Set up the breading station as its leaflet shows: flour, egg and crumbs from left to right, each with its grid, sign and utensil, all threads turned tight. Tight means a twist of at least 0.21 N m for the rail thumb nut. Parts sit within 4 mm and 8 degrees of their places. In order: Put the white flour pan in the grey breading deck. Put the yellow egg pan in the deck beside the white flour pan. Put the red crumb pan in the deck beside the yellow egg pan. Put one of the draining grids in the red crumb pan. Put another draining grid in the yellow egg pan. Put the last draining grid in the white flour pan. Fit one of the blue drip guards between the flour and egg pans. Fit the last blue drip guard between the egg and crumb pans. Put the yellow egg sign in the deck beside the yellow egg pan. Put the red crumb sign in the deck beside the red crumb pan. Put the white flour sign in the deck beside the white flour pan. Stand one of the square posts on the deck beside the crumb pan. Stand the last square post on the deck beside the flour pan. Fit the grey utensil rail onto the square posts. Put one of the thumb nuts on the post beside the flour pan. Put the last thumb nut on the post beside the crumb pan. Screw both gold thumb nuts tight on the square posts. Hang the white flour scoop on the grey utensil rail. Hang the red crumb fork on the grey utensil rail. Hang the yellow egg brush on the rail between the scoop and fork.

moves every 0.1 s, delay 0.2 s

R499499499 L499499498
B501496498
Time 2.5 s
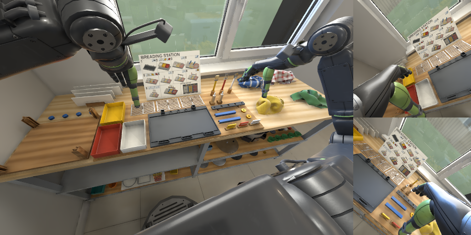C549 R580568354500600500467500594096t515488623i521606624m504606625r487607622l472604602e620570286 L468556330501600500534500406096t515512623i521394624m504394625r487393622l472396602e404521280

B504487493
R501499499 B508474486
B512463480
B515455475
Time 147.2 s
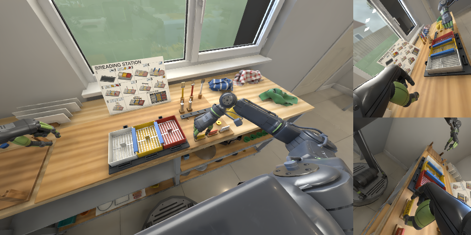C549 R534629337500600500406500466028t515516624i515576625m506544572r490540564l479539557e608587297 L381599314515597520445525420009t515470625i516436625m506457574r490460566l479461560e367547213

R491465496t500510498i501491498m500500497r500500497l500500498
R480462490t500507499i500493499m500500497r500501497l500500498
R474471487t499494504i498507504m500500507r500500506l500499506
R483486491t499494503i498507504
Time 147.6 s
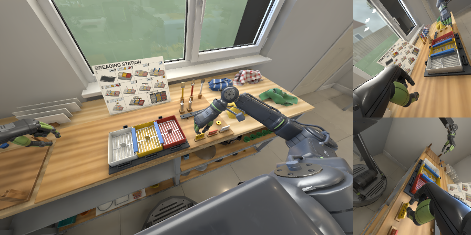C549 R532619337500600500406500466000t516536621i517556622m506543568r490540560l479540554e608584299 L381599314515597520445525420009t515470625i516436625m506457574r490460566l479461560e367547213

R496497497t499498502i499503502
Rt499504501i500497501
Ri501496500
R501499499t500505500i501495500
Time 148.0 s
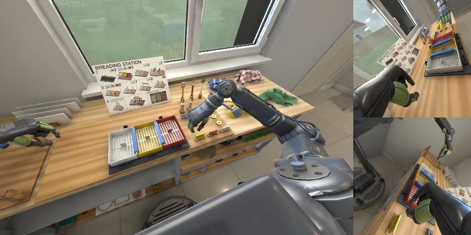C549 R525611334501600501406501467004t515533624i516561625m506543574r490540566l479539560e604585303 L382599314515597520445525420009t515470625i516436625m506457574r490460566l479461560e368547213

Rt500502500i500498500
R507497504498500499500t500485500i499515500
R517495511496500498500t500472500i499528500
R520505513494500498500t500473500i499527500
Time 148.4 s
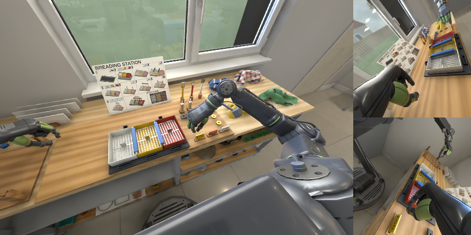C549 R525612333500600500406500467000t515538625i516556626m506543575r490540566l479539560e604585303 L381599314515597520445525420009t515470625i516436625m506457574r490460566l479461560e367547213

R517520511492500497500t500483499
R511527507493500497500
R505524503495500498500
R502515500497500498500
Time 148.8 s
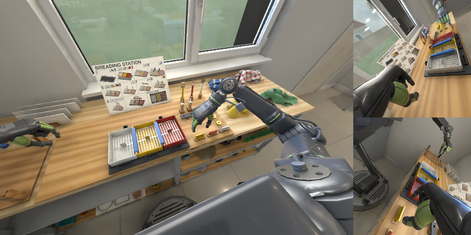C549 R532615338503600491406500467040t515510625i515585626m506544575r490540566l479539560e604585304 L381599314515597520445525420009t515470625i516436625m506457574r490460566l479461560e367547213

hold
R500500499
hold
hold
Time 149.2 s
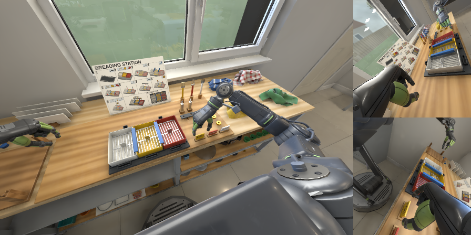C549 R533622338506599486406501467043t515507624i515586626m506544575r490540566l479539560e602587304 L382599314515597520445525420009t515470625i516436625m506457574r490460566l479461560e367547213

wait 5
R500504499
R500509499
R500512499500499500500
R501511500
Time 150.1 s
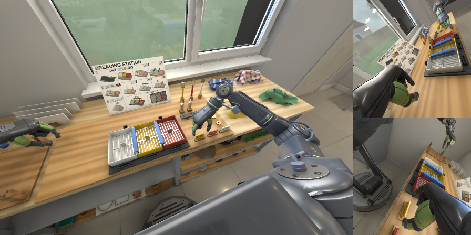C549 R533623338506599486406501467043t515507624i515586626m506544575r490540566l479539560e602588303 L381599314515597520445525420009t515470625i516436625m506457574r490460566l479461560e367547213

R501509499
R500506499
R500504499
hold
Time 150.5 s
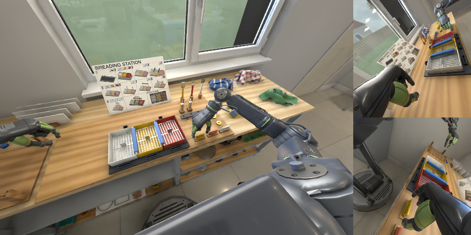C549 R533628338506599486406501466043t515507624i515586626m506544575r490540566l479539560e602589303 L381599314515597520445525420009t515470625i516436625m506457574r490460566l479461560e367547213

hold
hold
R501501500t500507500i500497499
R501501500501501499500
R501501499t500506500i500496500
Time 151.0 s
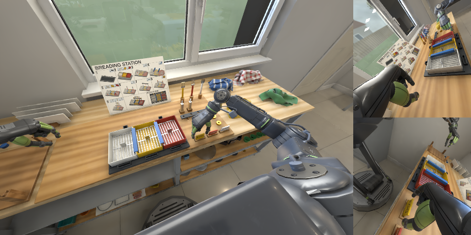C549 R533629339506599486406501466043t515507624i515586626m506544575r490540566l479539560e601590303 L381599314515597520445525420009t515470625i516436625m506457574r490460566l479461560e367547213

Rt500504500i500494500
hold
Rt500503500i500495500
Rt500498500i500500501
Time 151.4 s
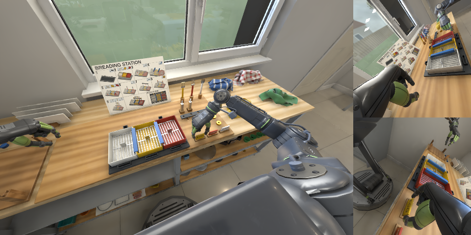C549 R533630339507599487406502467033t515515624i515581625m506544575r490540566l479539560e602590302 L381599314515597520445525420009t515470625i516436625m506457574r490460566l479461560e367547213

R501497500t501505500i501494500m500500499r500500499l500500499
R501489499t501512498i501487498m500500497r500500497l501500497
R499479499500499501500t501517498i502483497
R494468497t501516497m500500497r500500497l501501497
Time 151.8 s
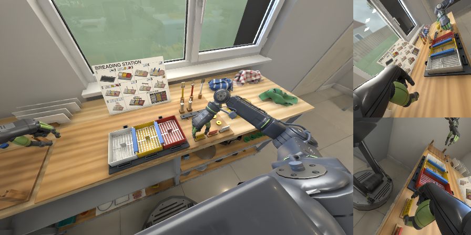C549 R533629339507599486406502467031t515515624i515578626m506544575r490540566l479539560e602590302 L381599314515597520445525420009t515470625i516436625m506457574r490460566l479461560e367547213

R487461493501500501500t501519497i502482497m500500497r500500497l501500497
R473463486503501501500m500500497r500500497l500500498
R458470479503500502500t501518497m500500497r500500497l500500498
R449480475503500502500
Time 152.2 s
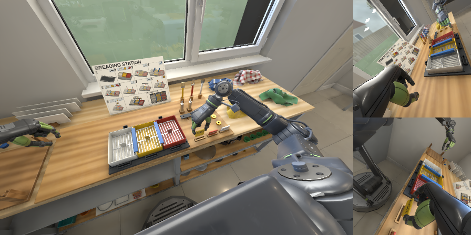C549 R530617337506599487406501466028t515517624i516576625m506544570r490540562l479539556e601587305 L381599314515597520445525420009t515470625i516436625m506457574r490460566l479461560e367547213

R446488473503500502500m500500497r500501497l500501498
R445495473503500502500
R445499473503500502500m500500497l500501498
R446503473504500502500m500500497r500501498
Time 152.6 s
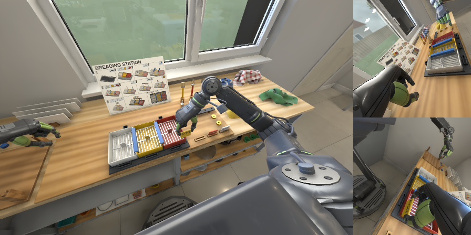C549 R509608328504600493406502466028t515517624i515576626m506544567r490540559l479540553e590590313 L382599314515597520445525420009t515470625i516436625m506457574r490460566l479461560e367547213

R448507474504500502500
R455514477503500502500m500501499r499501499l500501499
R464519481503501502500
R478522487502501502500r500502499
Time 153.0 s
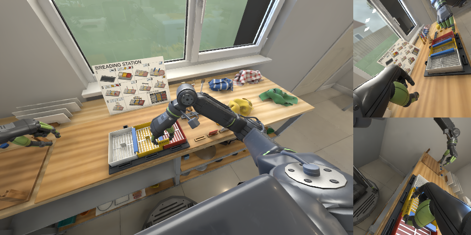C549 R485610318503600498406502466028t515517624i515576626m506544563r490541556l478541551e570596318 L382599314515597520445525420009t515470625i516436625m506457574r490460566l479461560e368547213

R489522493
R497514498501500501500
hold
hold
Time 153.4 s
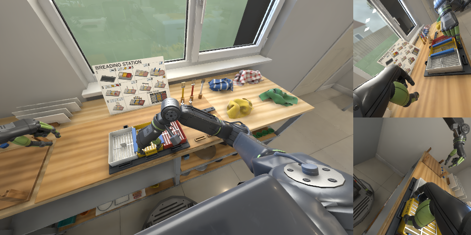C549 R473619312501600501405501467029t515517624i515576626m506545563r490543556l478542551e562602316 L382599314515597520445525420009t515470625i516436625m506457574r490460566l479461560e368547213

hold
hold
hold
R502499500
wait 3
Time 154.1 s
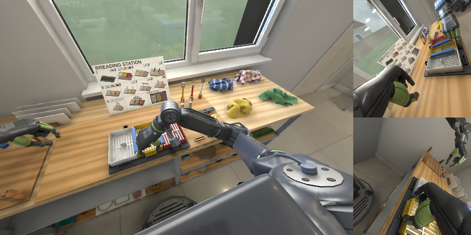C549 R473620312501600501406501467029t515517624i515576626m506545563r490543555l478542551e562602316 L382599314515597520445525420009t515470625i516436625m506457574r490460566l479461560e368547213

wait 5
R502499500500500501500
R502500500500500503500
R502501499500500505500
R503502499499500507500
R503502500499501507500
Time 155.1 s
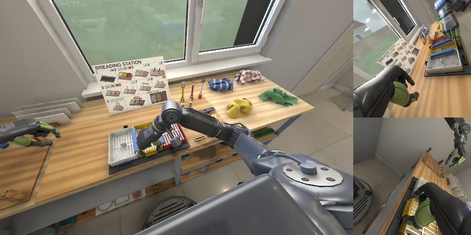C549 R473620313499600501406499467029t515517624i515576626m506545563r490543555l478542551e564602315 L382599314515597520445525420009t515470625i516436625m506457574r490460566l479461560e368547213

R503502500500501505500
R502502499500500503500
R501502499
R501503500
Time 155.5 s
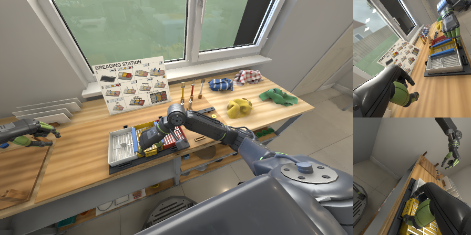C549 R473622312490599501406491468029t515517624i515576626m506545563r490543555l478542551e568605312 L382599314515597520445525420009t515470625i516436625m506457574r490460566l479461560e368547213

R501504500
R502503500
R504501500
R504501500501500499500
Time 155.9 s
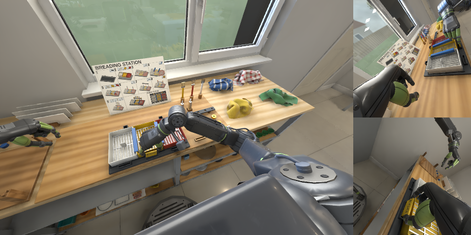C549 R473623313489599501406490468029t515517624i515576626m506545563r490543555l478542551e569605311 L382599314515597520445525420009t515470625i516436625m506457574r490460566l479461560e368547213

R500502499502500495500
R498503498502500493500
R498503499502500494500
R499503499502500496500
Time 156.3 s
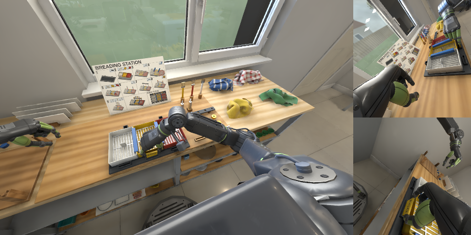C549 R474624313492600502406493468028t515518624i515577626m506545563r490543555l478542551e568605312 L382599314515597520445525420009t515470625i516436625m506457574r490460566l479461560e368547213

R500503498
R501502499
R501501499
hold
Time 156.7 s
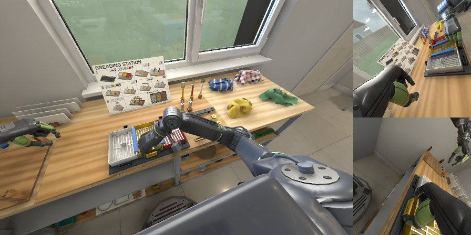C549 R473626312499600504405500468028t515517624i515577626m506545563r490543555l478542551e565605313 L382599314515597520445525420009t515470625i516436625m506457574r490460566l479461560e368547213

hold
Rt502514498i501485498
Rt500505499i500494499
Rt500499500i500501500
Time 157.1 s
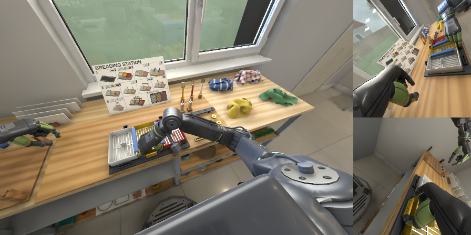C549 R473626312499600504405500468028t515518624i515577626m506545563r490543555l478542551e565605313 L382599314515597520445525420009t515470625i516436625m506457574r490460566l479461560e368547213

Rt500497500i501503500
Rt500495500i501504500
Rt500490500i500510500m500499504r500499502l500499501
Rt500492500i499507500m500500506r500498506l501498505
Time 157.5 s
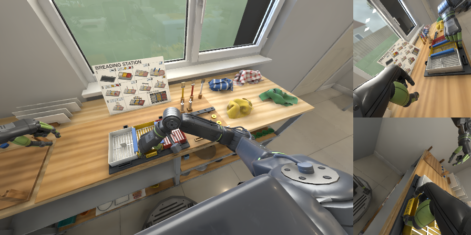C549 R473627312499600504405500468032t515515624i515579626m506545563r490543555l478542551e565605313 L382599314515597520445525420009t515470625i516436625m506457574r490460566l479461560e368547213

Rm500500506r500498504l500499504
Rt500499500m500500506r500497504l501499506
Rm500499505r500499505
Rl501499504
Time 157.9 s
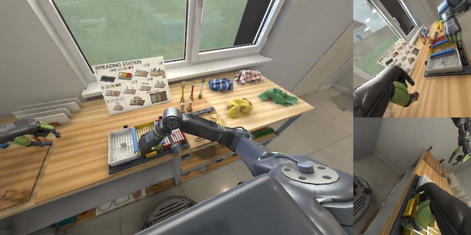C549 R473627312499600504405500468044t515507624i515587626m506544569r490541560l478540554e565605313 L382599314515597520445525420009t515470625i516436625m506457574r490460566l479461560e368547213

Rr500501503l500500502
R501497500m500500501
R502486500
R505474501
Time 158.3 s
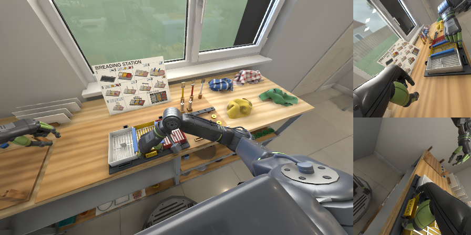C549 R473627312499600504405500468044t515506624i515587626m506543574r490540565l479539559e565605313 L382599314515597520445525420009t515470625i516436625m506457574r490460566l479461560e368547213

R519471507
R536474515499500499500
R548482520
R553490521
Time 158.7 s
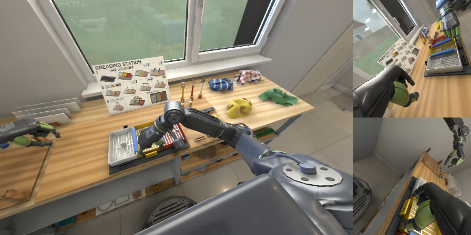C549 R476618314498600504405500468044t515507624i515587626m506543574r490540565l479539560e567601316 L382599314515597520445525420009t515470625i516436625m506457574r490460566l479461560e368547213

R555495523
R554498523499499500500
R554500523
R555500523499500499500
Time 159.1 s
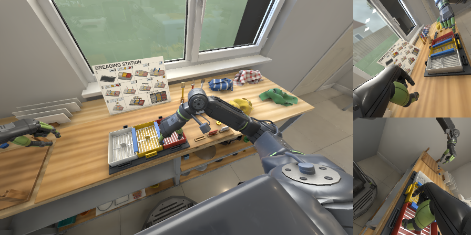C549 R498613322499600503405500467044t515507624i515587626m506543574r490540565l479539560e586594312 L382599314515597520445525420009t515470625i516436625m506457574r490460566l479461560e367547213

R555499522
R555500523499500499500
R553502522
R553504522
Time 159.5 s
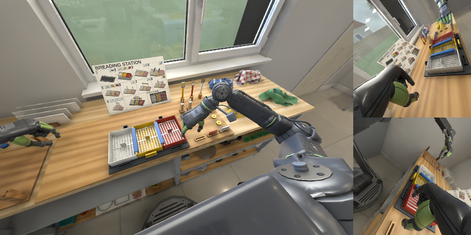C549 R522612332499600502406500467044t515507624i515587626m506543574r490540565l479539560e605584303 L381599314515597520445525420009t515470625i516436625m506457574r490460566l479461560e367547213

R547508519500500499500
R539513515
R527517510499499499500
R516518506
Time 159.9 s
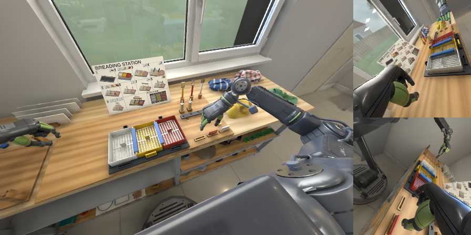C549 R544614341499600501406499467044t515507624i515587626m506543574r490540565l479539560e614575296 L381599314515597520445525420009t515470625i516436625m506457574r490460566l479461560e367547213

R506512502500500499500
R502504500
hold
hold
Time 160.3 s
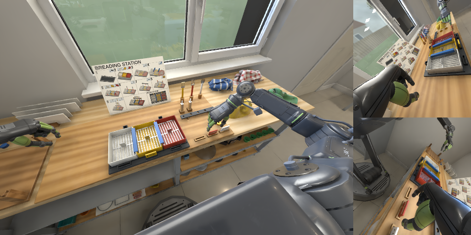C549 R552621344499600500406499466044t515507624i515587626m506543574r490540565l479539560e615575294 L381599314515597520445525420009t515470625i516436625m506457574r490460566l479461560e367547213

hold
R500499499
R499499499
hold
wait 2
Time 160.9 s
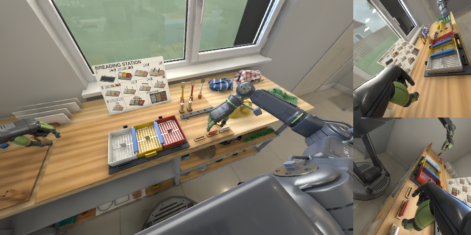C549 R552622344500600500406500466044t515507624i515587626m506543574r490540565l479539560e615576294 L381599314515597520445525420009t515470625i516436625m506457574r490460566l479461560e367547213

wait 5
R501504498t500501500
R501509497t501507500i501494500m500500499r500500499l500500499
R501511498t500503500i500498500m500501500r499500500l501500500
R501511499t500509500i500492500m500500498r500500499l500500498
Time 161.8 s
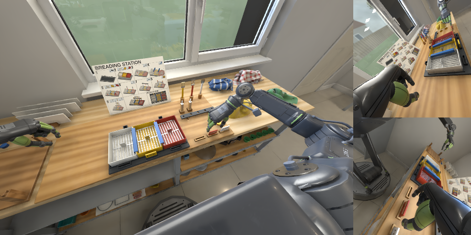C549 R552623344500600500406500466043t515507624i515587626m506543574r490540565l479539560e615576294 L381599314515597520445525420009t515470625i516436625m506457574r490460566l479461560e367547213

R501509499t500497500i500503500m500500501r500500501l500500501
R500506499m500500501l500500501
R500503499t500494500
R500502499
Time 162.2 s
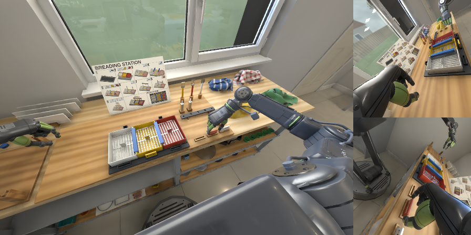C549 R552628344500600500406500466037t515511625i515583626m506543574r490540565l479539559e615577294 L381599314515597520445525420009t515470625i516436625m506457574r490460566l479461560e367547213

hold
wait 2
Rt500505500i500496500
hold
Rt500505500
